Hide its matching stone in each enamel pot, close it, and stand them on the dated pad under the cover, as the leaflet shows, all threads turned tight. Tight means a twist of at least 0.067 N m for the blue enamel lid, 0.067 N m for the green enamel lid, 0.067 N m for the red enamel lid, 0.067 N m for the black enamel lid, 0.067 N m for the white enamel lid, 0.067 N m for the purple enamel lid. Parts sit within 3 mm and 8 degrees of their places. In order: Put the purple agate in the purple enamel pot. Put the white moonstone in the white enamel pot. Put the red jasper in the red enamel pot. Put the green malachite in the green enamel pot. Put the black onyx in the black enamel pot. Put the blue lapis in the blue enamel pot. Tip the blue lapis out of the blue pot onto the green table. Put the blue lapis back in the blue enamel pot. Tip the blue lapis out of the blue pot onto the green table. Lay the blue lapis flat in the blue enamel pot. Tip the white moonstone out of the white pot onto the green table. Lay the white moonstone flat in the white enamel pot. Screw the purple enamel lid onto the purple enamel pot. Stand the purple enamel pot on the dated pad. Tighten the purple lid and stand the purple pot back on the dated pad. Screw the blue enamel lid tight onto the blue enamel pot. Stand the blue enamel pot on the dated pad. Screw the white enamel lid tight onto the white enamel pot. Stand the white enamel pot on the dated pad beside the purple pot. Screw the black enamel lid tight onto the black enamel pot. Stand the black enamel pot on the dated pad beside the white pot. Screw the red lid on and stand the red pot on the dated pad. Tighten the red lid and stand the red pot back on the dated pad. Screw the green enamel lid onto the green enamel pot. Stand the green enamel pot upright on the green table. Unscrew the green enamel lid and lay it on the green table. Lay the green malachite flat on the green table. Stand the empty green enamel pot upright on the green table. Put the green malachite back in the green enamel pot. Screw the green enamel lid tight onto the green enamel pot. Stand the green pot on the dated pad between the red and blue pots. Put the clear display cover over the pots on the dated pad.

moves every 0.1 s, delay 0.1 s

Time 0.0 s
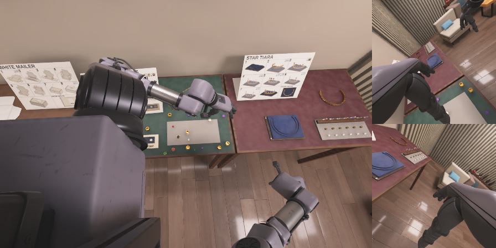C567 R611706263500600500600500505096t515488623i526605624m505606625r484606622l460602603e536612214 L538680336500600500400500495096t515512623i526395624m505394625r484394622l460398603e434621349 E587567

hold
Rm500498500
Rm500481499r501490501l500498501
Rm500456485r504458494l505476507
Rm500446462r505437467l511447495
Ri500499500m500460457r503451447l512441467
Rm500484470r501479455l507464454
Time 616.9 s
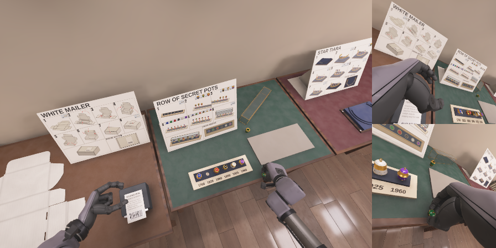C560 R595714303500600500521500598015t515531624i522562625m505560626r489541566l473538559e605638204 L441659272583543535547477415048t515484624i523422625m505421625r489460566l473463559e429642153 E483560

Ri500496499
Rt500506498r500500497l500500498
Rt500505499r500500497l500500498
Rl500500498
Rr500500497l500500498
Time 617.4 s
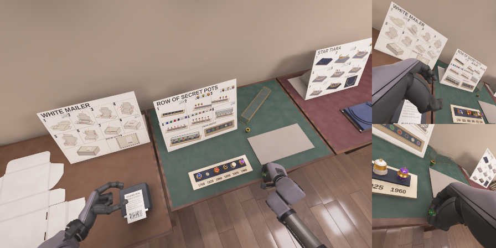C560 R595714303500600500521500598013t515533624i522562625m505560625r489541561l473538555e606638204 L441659272583543535547477415048t515484624i523422625m505421625r489460566l473463559e429642153 E483560

hold
R500497500t500507498i500496499m500496499r500501497l500501498
R500491500t500508498
R499486505r500501498l500501498
R498482515500502500500m500495498r500501499
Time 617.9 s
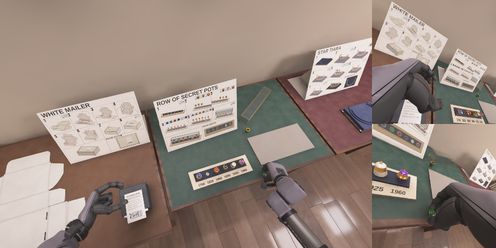C560 R595712303500600500521500598012t515533624i522562625m505560625r488542557l473539552e607637204 L441659272583543535547477415048t515484624i523422625m505421625r489460566l473463559e429642154 E483560

R495482529500504500500r500501499l500501499
R493486541500506500500i500495499
R492491549500508499500t501508497l500501499
R491493552500510499500t501509497
R490494553500511500500t501510497m500495498
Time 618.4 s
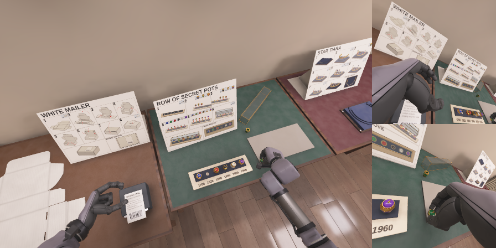C560 R592705321500600500531500595012t515533624i522561625m505559625r488543556l472540551e602642216 L441659272583543535548477415048t515484624i523422625m505421625r489460566l473463559e429642154 E483560

R491494552500511500500
R491494554500511499500
R491495553500511499500
R491497551501510499500
R492499549501509500500
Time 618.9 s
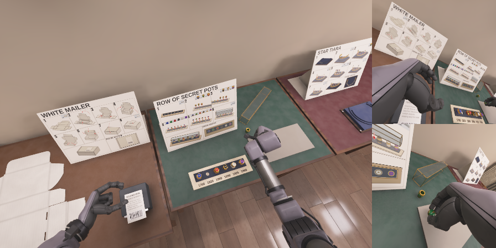C560 R588703348500600500549501587012t515533624i522562625m505559625r488543556l472540551e584648243 L441659272583543535548478415048t515484624i523422625m505421625r489460566l473463559e430642153 E483560

R493503541501507500500
R494506531500505499500
R497506517500503499500
R498503508
hold
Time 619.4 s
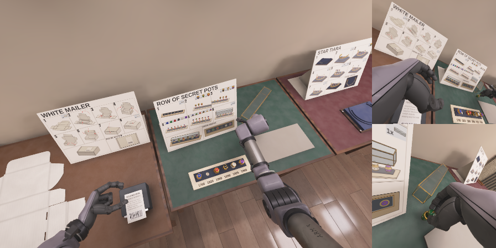C560 R585704365500600500557501582012t515533624i522562625m505559625r488543556l472540551e571643263 L441659272583543535548478415048t515484624i523422625m505421625r489460566l473463559e429642153 E483560

hold
hold
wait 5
R500504500
R500507500501500500500
R500507499
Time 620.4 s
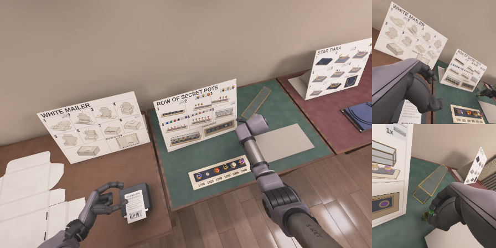C560 R585705365500600500557500582012t515533624i522562625m505559625r488543556l472540551e571643264 L441659272583543535547477415048t515484624i523422625m505421625r489460566l473463559e429642153 E483560

R500506499
R500505500
R500503501
R500502500
R500502500
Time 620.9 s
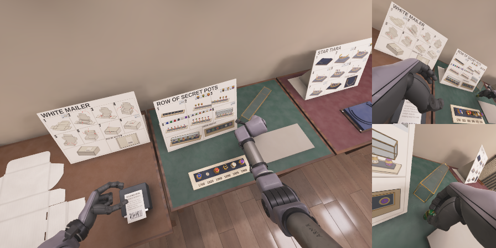C560 R585708365500600501557499582012t515533624i522562625m505559625r488543556l472540551e570643264 L441659272583543535547477415048t515484624i523422625m505421625r489460566l473463559e429642153 E483560

hold
hold
hold
R500502499t501508498
R500503499t501507498m500496498
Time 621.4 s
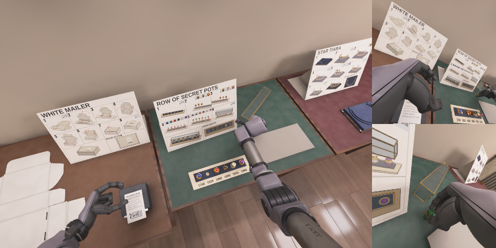C560 R585708365500600501557499582012t515533624i522561625m505559625r488543556l472540551e570643264 L441659272583543535547477415048t515484624i523422625m505421625r489460566l473463559e429642153 E483560

Rt501506499i500496499
R500503499t501506499i500497499m500497499l500500501
Ri500498499m500498499r500500501
Rt501506499m500498500
Rl500500501
Rr500499501
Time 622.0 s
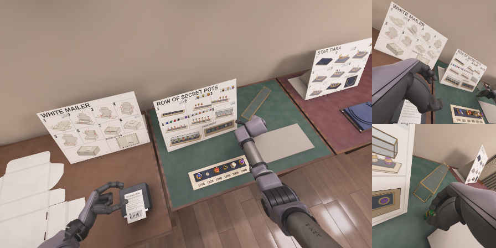C560 R585708365500600501557499582013t515532625i522561625m505559625r488543557l472540552e570643264 L441659272583543535547477415048t515484624i523422625m505421625r489460566l473463559e429642153 E483560

Rt500507498r500499502l500499501
R500502499500503500500t501513496i500495499m500495498
R500502499500506500500t501517494i499493498m500493497r500501500
R499502499500510500500r500501498l500501499
R499502499499513500500i499491497m500491496
R499502499499515500500t502516495
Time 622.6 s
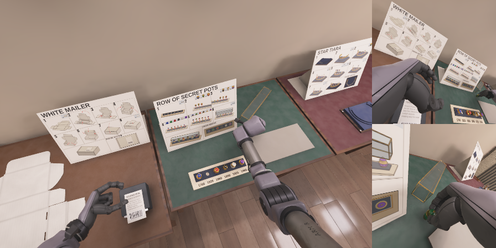C560 R585708365500600501565499576011t514534624i522561625m505559625r488543557l472540552e569643265 L441659272583543535547477415048t515484624i523422625m505421625r489460566l473463559e429642153 E483560

R499501500500514500500r500500499l500500499
R499497499500509500500
R500492499
R500489499
R500487500t502515495i499492498m500492497
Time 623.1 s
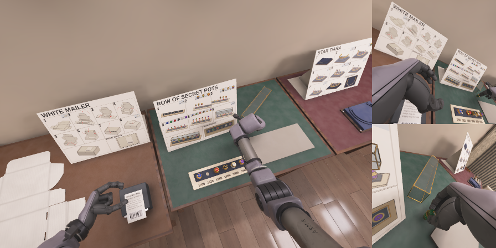C560 R585706365500600501576499565011t514534624i522561625m505559625r488543556l472540551e566641268 L441659272583543535547477415048t515484624i523422625m505421625r489460566l473463559e429642154 E483560

R499488499500498500500
R498488498500496500500
R497490495499494500500t502513496i499493498m500493497
R495491494499493500500t502512496
R494491493500493500500t502511497i500494498m500494497
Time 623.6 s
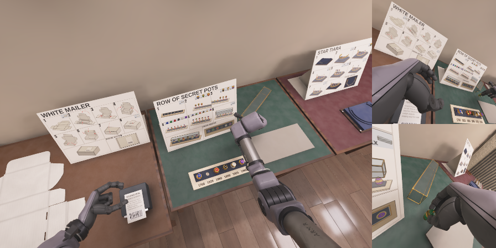C560 R583700363500600501572499570011t515534624i522561625m505559626r488543556l472540551e567643265 L441659272583543535547477415048t515484624i523422625m505421625r489460566l473463559e429642154 E483560

R494492493500492500500
R494493493500492500500t501510497
R494493492500491500500m500495498
R494493492500491500500t501511497
R494494492500491500500
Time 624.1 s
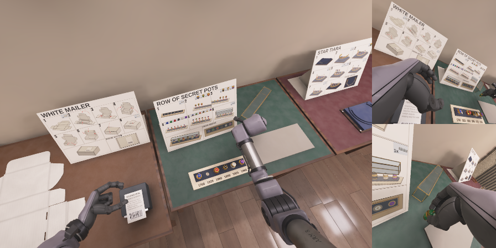C560 R580696360501600501561499580012t515533624i522561625m505559625r488543556l472540551e570646258 L441659272583543535547477415048t515484624i523422625m505421625r489460566l473463559e429642153 E483560

R493495492500491500500
R493495491500491500500
R493496491499490501500
R494495492499490501500
R494496492500490500500
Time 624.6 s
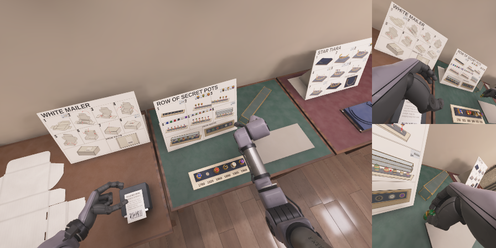C560 R577694355500600500546500589012t515533624i522561625m505559626r488543556l472540551e573648252 L441659272583543535547477415048t515484624i523422625m505421625r489460566l473463559e429642154 E483560

R493496492500490500500
R493496491500490500500
R493495492500490501500
R493496491500491501500
R493495491500491500500
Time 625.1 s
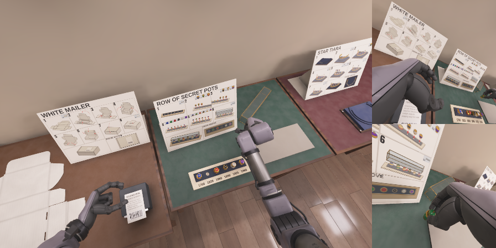C560 R573692351500600501530499595012t515533624i522561625m505559626r488543556l472540551e576649247 L441659272583543535547477415048t515484624i523422625m505421625r489460566l473463559e429642154 E483560

R493496491500490500500
R493496492500490500500
R493496492499491500500
R493496491499492500500
R493496491500492500500
